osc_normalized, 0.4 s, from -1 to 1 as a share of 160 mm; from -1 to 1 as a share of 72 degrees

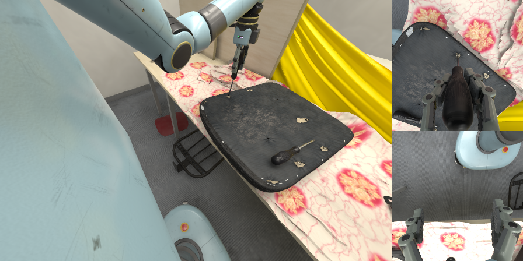R 217 -242 854, 0 0 -100, 0 100 0, 104. L 549 420 951, 1 0 -100, 91 42 1, 23. Camera 113 63 1216, 35 52 -78, 83 -55 0

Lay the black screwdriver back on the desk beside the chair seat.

[0.000, 0.000, 0.000, 0.000, 0.000, 0.000, -1.00, 0.004, -0.001, 0.000, 0.001, 0.003, 0.000, 0.62]
